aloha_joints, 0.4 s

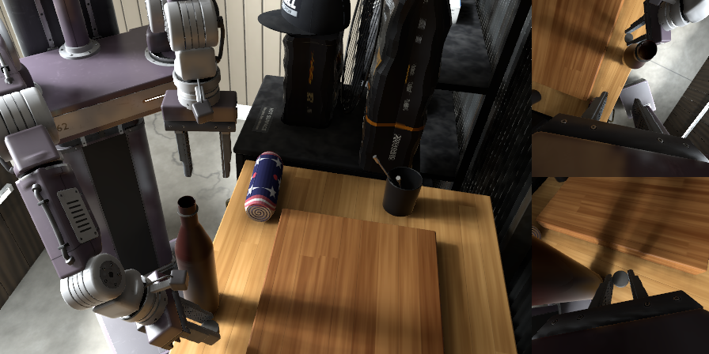R joints -2 82 50 46 49 -109, 585 -24 48, 10 55 -83, 98 -18 0, 32. L joints -17 27 95 0 57 163, 436 71 271, 0 0 -100, -56 -83 0, 55. Torso joints 815. Camera 1013 -172 818, -62 39 -68, 53 85 0
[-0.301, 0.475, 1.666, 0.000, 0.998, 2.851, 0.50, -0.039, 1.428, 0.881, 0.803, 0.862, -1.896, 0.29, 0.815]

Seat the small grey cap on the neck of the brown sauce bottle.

[-0.301, 0.475, 1.665, 0.000, 0.998, 2.851, 0.50, -0.018, 1.176, 1.040, 0.735, 0.980, -1.883, 0.00, 0.815]
